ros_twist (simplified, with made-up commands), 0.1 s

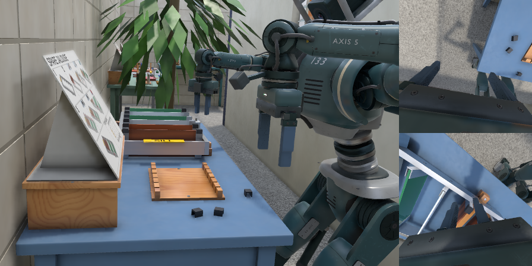R 336 -452 156, 0 -1 -100, -75 66 0, 34. L 338 362 224, 0 1 -100, 0 -100 -1, 110. Base. Camera 599 1048 417, -17 -96 -22, -99 16 5

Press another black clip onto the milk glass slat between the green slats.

right_twist: {linear: {x: 0.021, y: 0.298, z: -0.021}, angular: {x: 0.02, y: 0.04, z: 0.93}}
right_gripper: {position: 0.034}
left_twist: {linear: {x: 0.000, y: 0.000, z: 0.000}, angular: {x: 0.00, y: 0.00, z: 0.00}}
left_gripper: {position: 0.110}
cmd_vel: {linear: {x: 0.000, y: 0.000}, angular: {z: 0.00}}
